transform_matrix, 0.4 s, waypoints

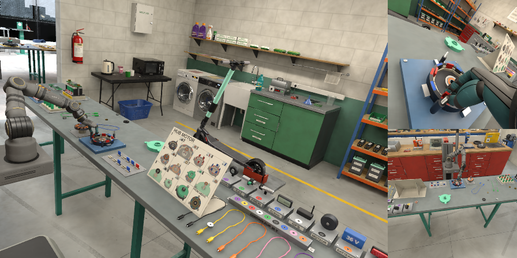R 496 118 56, 20 7 -98, 57 -82 6, 0, tips 12 33 104, 19 45 106, 4 46 106. Base. Camera -276 -1400 773, 70 62 -34, 69 -70 15
matrix: 0.796 0.573 0.196 0.496 0.571 -0.818 0.069 0.118 0.200 0.057 -0.978 0.056; gripper: 0.000; thumb: 0.012 0.033 0.104; index: 0.019 0.045 0.106; middle: 0.004 0.046 0.106
base: 0.000 0.000 0.000

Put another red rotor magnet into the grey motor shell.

matrix: 0.797 0.572 0.194 0.495 0.571 -0.818 0.069 0.118 0.198 0.055 -0.979 0.055; gripper: 0.004; thumb: 0.011 0.030 0.104; index: 0.018 0.047 0.106; middle: 0.003 0.048 0.106
